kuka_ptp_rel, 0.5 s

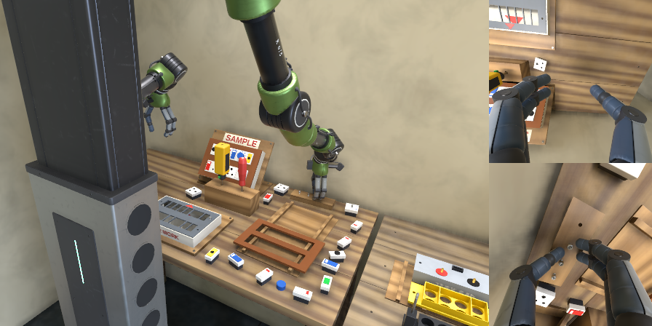R joints 9 24 42 38 -42 115, 612 -258 38, -3 -2 -100, -84 -54 4, 16, tips 0 -17 145, 12 16 146, -12 16 146. L joints -5 -12 122 -43 -108 -100, 374 268 251, 0 0 -100, 0 100 0, 60, tips 0 39 146, 12 -38 147, -12 -38 147. Torso joints 825. Base. Camera -527 -574 676, 80 44 -41, 49 -87 3

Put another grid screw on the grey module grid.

R: PTP_REL {A1 -0.01, A2 0.25, A3 -0.49, A4 0.17, A5 0.18, A6 -0.21}
R: GRIP(13.8)
R: SET_thumb({thumb_x 0.0, thumb_y 2.8, thumb_z 0.8})
R: SET_index({index_x 0.0, index_y -2.0, index_z -0.1})
R: SET_middle({middle_x 0.0, middle_y -1.9, middle_z 0.0})
L: PTP_REL {A1 -0.03, A2 0.05, A3 -0.05, A4 -0.02, A5 -0.04, A6 0.00}
L: GRIP(60.1)
